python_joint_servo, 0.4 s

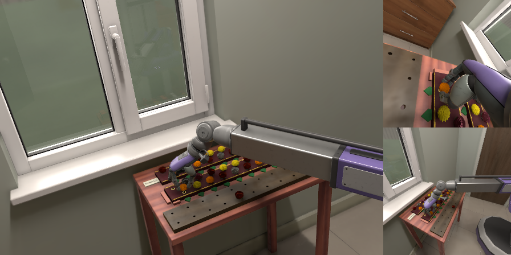R joints -43 91 281 21 -60 -36, 623 632 44, 0 0 -100, 28 96 0, 20, tips 14 29 121, 24 63 123, 6 64 122, -8 29 64, -17 31 56. Torso joints 468. Camera -427 711 804, 88 -11 -46, -19 -97 -12
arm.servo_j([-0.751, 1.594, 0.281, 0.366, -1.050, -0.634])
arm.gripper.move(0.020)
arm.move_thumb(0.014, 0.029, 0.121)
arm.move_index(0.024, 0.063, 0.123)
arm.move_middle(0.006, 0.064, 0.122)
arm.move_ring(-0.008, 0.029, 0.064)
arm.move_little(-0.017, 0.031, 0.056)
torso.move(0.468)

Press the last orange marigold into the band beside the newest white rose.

arm.servo_j([-0.751, 1.584, 0.281, 0.368, -1.040, -0.639])
arm.gripper.move(0.005)
arm.move_thumb(0.017, 0.055, 0.111)
arm.move_index(0.022, 0.050, 0.119)
arm.move_middle(0.006, 0.051, 0.117)
arm.move_ring(-0.008, 0.029, 0.062)
arm.move_little(-0.017, 0.031, 0.057)
